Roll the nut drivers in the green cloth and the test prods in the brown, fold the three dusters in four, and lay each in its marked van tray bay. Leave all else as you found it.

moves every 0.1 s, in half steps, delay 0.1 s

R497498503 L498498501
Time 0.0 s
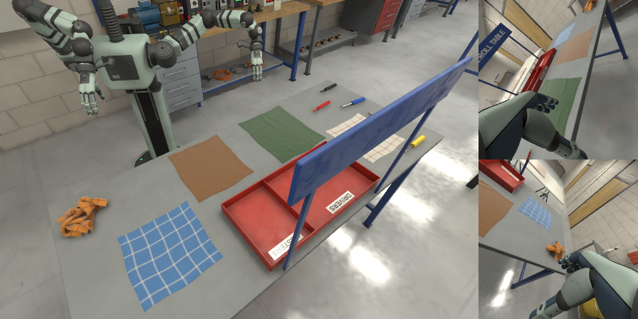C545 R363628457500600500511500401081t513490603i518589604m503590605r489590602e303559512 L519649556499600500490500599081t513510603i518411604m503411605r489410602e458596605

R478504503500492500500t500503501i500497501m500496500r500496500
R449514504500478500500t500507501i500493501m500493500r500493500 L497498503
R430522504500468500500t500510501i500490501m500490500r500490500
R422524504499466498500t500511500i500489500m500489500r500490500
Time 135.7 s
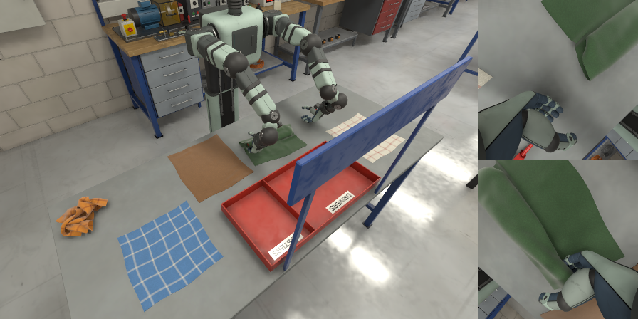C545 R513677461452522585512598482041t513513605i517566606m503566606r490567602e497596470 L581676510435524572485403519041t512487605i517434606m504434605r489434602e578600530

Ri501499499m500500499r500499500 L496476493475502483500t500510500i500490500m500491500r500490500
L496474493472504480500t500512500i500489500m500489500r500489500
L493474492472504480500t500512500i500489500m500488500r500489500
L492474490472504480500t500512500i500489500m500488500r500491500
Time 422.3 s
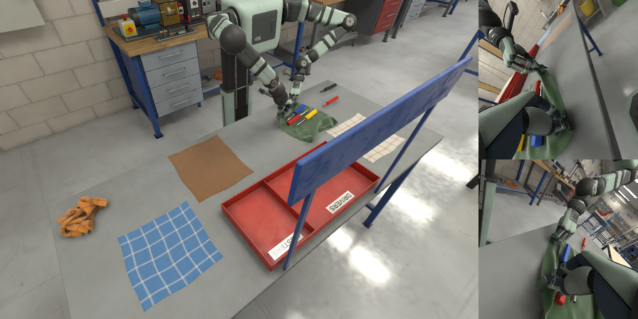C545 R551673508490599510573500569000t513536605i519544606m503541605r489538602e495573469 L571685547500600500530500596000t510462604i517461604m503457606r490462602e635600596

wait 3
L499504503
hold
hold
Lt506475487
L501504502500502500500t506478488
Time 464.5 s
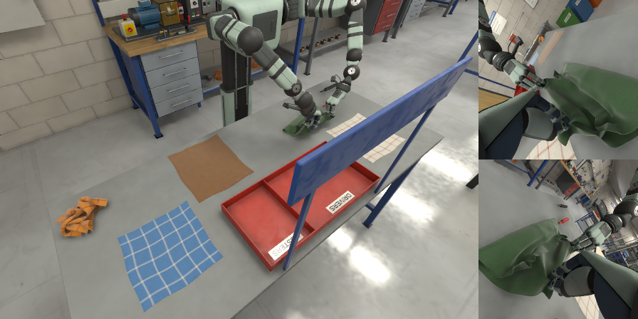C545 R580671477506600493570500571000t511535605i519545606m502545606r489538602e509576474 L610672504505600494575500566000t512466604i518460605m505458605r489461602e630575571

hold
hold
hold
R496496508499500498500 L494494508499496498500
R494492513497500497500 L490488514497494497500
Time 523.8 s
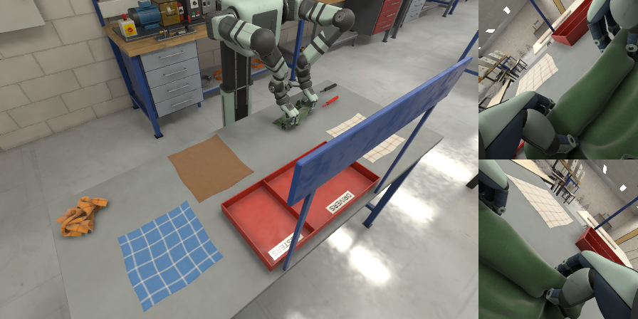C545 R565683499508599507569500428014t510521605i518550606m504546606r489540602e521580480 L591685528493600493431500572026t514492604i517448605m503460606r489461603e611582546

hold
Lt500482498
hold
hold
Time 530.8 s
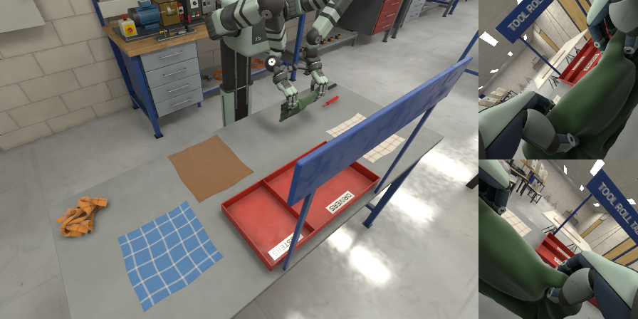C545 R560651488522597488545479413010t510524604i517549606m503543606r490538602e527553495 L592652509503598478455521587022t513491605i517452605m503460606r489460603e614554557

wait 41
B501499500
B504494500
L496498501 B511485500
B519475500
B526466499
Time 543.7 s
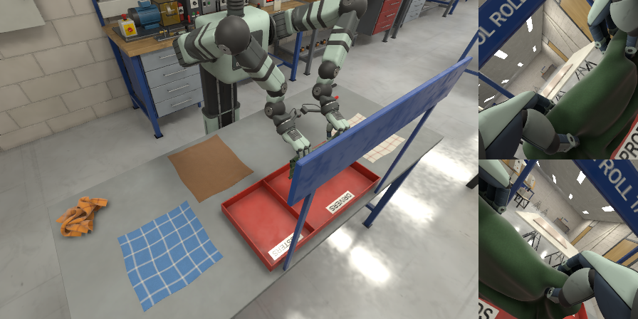C545 R558646396529593477543466417010t510523604i517549606m503543606r490538602e496554421 L590647417511594467457535583022t513491605i517452605m503460606r489460603e597558495

R523502453497500497500 L523500455497498497500
R521498455497500497500 L522498457
R522498457497500497500 L521498460497500497500
R522498457 L521498462497500497500
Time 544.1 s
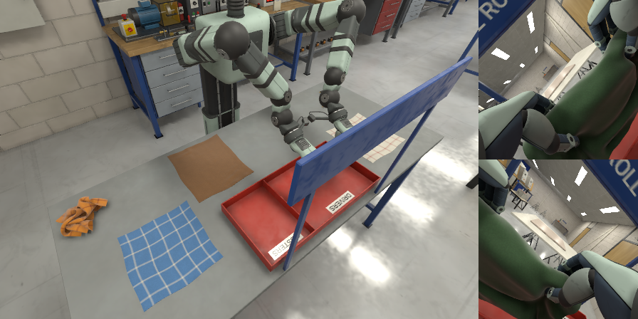C545 R563646387531592475543463417010t509523604i517549606m503543606r490538602e496556420 L595647408513593466456536582022t513491605i517452605m503460606r489460603e595560491

R522498459497498499500 L523500461497498499500
R521502460497500497500 L523500461497498499500
R519506462 L522504463497500499500
R522506463497500499500 L522504465497500497500
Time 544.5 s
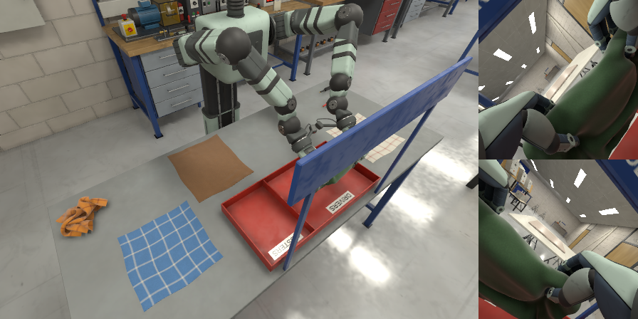C545 R569647376533591473542461418010t509523604i517549606m503543606r490538602e497561419 L601648398514592464456539581022t514491605i517452605m503460606r489460603e593565486

R521504466 L521504466
R521504466497500499500 L522504465497500499500
R521504466497500497500 L521504466
R522506465 L522506465497500499500
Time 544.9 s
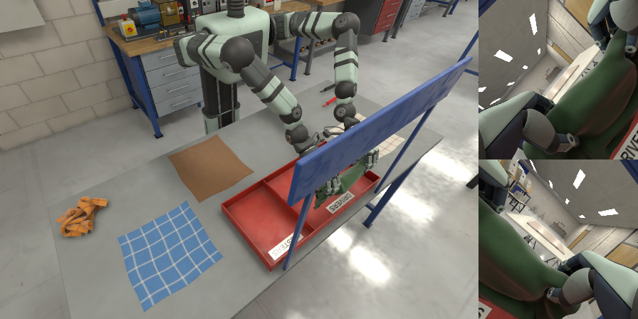C545 R574649368533590472542459419010t510523604i517549606m503543606r490538602e500567419 L607649389515592463457540581022t514491605i517452605m503460606r489460603e590571482

R521506468 L521506468
R511514482 L511514482497500499500
R503524495 L501522496
R498528501497502499500 L499526503
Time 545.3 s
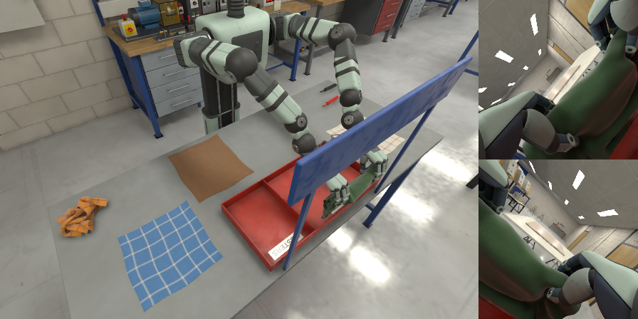C545 R578652362534590472542459419010t510523604i517549606m503543606r490538602e502574419 L611653383516591462457541580022t514491605i517452605m503460606r489460603e588578479

R497526503 L499526503
R497528503 L499528503
R498528501 L499526503
R498528501 L499526503
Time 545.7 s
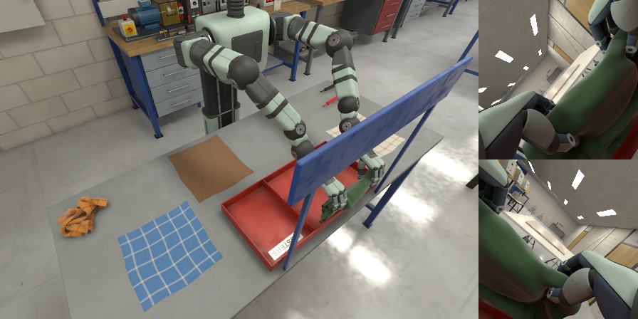C545 R578658362534589471541458419010t510523604i517549606m503543606r490538602e503578419 L611658383516591461457542580022t514491605i517452605m503460606r489460603e588582479

R499526503500500500500 L497526503
R496520506503500501500 L496520508500500500500
R493514511 L495516512503500501500
R494512513503500501500 L495512512503500503500
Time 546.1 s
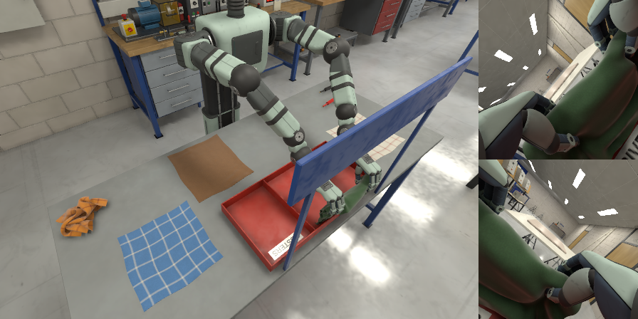C545 R578664362534590472542459419010t509523604i517549606m503543606r490538602e504584419 L611665384516591462457541581022t514491605i517452605m503460606r489460603e587587478

R494514513503500503500 L494514513505500503500
R494514513505500503500 L494512513505500503500
R493512511505500503500 L494512513503500503500
R494510513503500503500 L494510515503500503500e505514503
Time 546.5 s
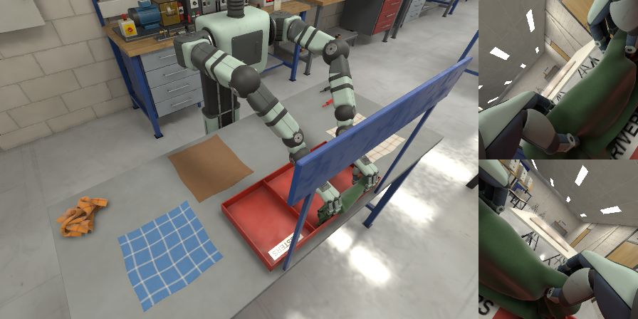C545 R577668364532591475543462418010t510523604i517549606m503543606r490538602e504585420 L610668386514593465456538582022t514491605i517452605m503460606r489460603e587588478

R492508515503500503500 L492508515505500503500e506510506
R492506515506500504500 L493506517505500503500e505508503
R492506515506500504500 L493506517505500503500e500502500
R492504515505500503500 L492504515506500504500
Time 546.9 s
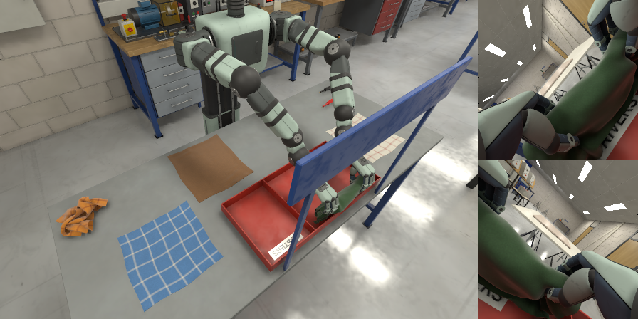C545 R576670367530593477544466417010t510523604i517549606m503543606r490538602e504585420 L609671388512594468456534583022t514491605i517452605m503460606r489460603e588588479

R492504513505502503500 L492504515
R494502508 L495502510503500501500
R497500505
hold
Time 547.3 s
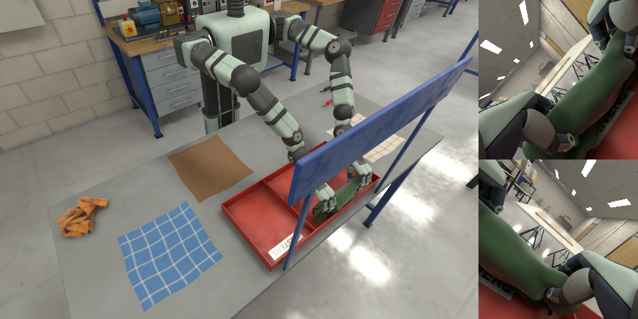C545 R575672369528594480544469416010t510523604i517549606m503543606r490538602e504584420 L608672391510595471455531584022t514491605i517452605m503460606r489460603e589587480

hold
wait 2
R497496503 L499496503
R497494503
hold
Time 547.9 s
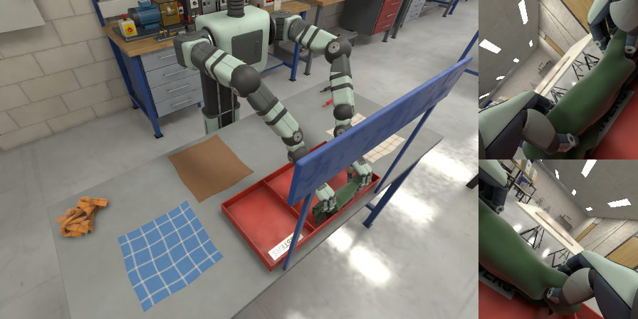C545 R575672369528594480544469416010t510523604i517549606m503543606r490538602e504584420 L608672391510595471455530584022t514491605i517452605m503460606r489460603e589587480

R498496501
hold
hold
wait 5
R497498503501500502500 L497496505
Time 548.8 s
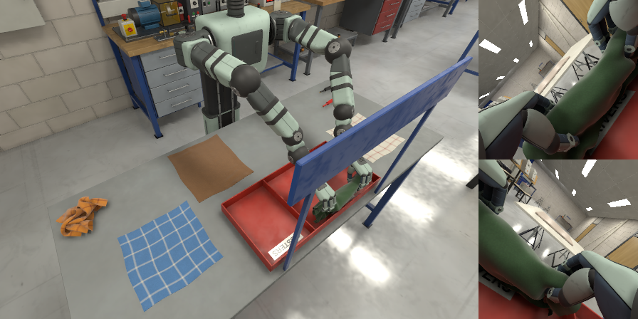C545 R575671369528594480544469416010t510523604i517549606m503543606r490538602e504584420 L608672391509595471455530584022t514491605i517452605m503460606r489460603e589587480

R496500508503500503500 L497500509503500501500
R495502510505500503500 L497502511503500503500
R495504510505498503500 L495502512504500505500
R495504510506498504500 L495502510506500504500
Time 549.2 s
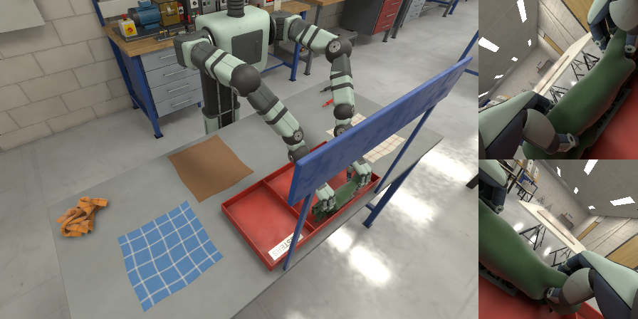C545 R575672370526595483545472415010t510523604i517549606m503543606r490538602e504584420 L607673392508596472454528585022t514491605i517452605m503460606r489460603e589587480

R495504510506500504500 L495502510505500503500
R495504510505500503500 L497502509505500503500
R495504510505500503500 L497502511506500504500
R495504510506500504500 L495502512504500505500
